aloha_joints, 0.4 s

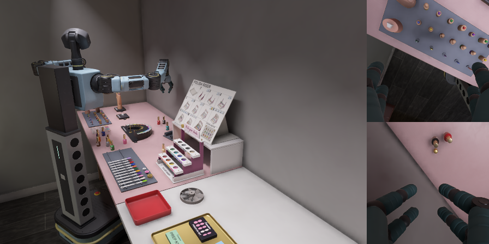R joints 88 39 -73 71 -97 86 90, 630 -219 1031, 27 17 -95, -52 85 0, 28, tips 18 -22 131, 19 22 131, -19 22 131, -19 -21 131. L joints 44 101 -36 119 -79 94 -68, 356 421 1016, 0 0 -100, 0 -100 0, 112, tips 19 66 131, 19 -66 131, -19 -66 131, -19 66 131. Torso joints 682. Base. Camera -874 -1451 1458, 77 55 -33, 58 -82 -1
[0.768, 1.760, -0.625, 2.069, -1.378, 1.637, -1.188, 1.00, 0.019, 0.066, 0.131, 0.019, -0.066, 0.131, -0.019, -0.066, 0.131, -0.019, 0.066, 0.131, 1.529, 0.678, -1.270, 1.247, -1.692, 1.493, 1.574, 0.25, 0.018, -0.022, 0.131, 0.019, 0.022, 0.131, -0.019, 0.022, 0.131, -0.019, -0.021, 0.131, 0.682, 0.000, 0.000, 0.000]

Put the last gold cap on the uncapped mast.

[0.768, 1.759, -0.625, 2.068, -1.379, 1.638, -1.188, 1.00, 0.019, 0.066, 0.131, 0.019, -0.066, 0.131, -0.019, -0.066, 0.131, -0.019, 0.066, 0.131, 1.469, 0.669, -1.294, 1.268, -1.735, 1.411, 1.636, 0.24, 0.018, -0.022, 0.131, 0.019, 0.022, 0.131, -0.019, 0.021, 0.131, -0.019, -0.021, 0.131, 0.682, 0.000, 0.000, 0.000]
